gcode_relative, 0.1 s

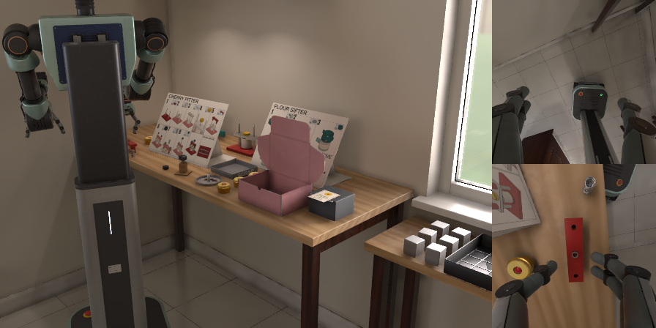R 596 -160 91, 0 0 -100, -28 96 0, 49, tips 0 -34 145, 12 33 146, -12 33 146. L 472 212 159, 0 0 -100, 0 -100 0, 126, tips 0 75 145, 12 -74 147, -12 -74 147. Base. Camera -2021 75 796, 90 -29 -32, -31 -95 -1

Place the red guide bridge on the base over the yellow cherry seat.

T1 G91 G1 X-0.2 Y-0.3 Z-2.0 A0.0 B0.0 C0.0 S49.6
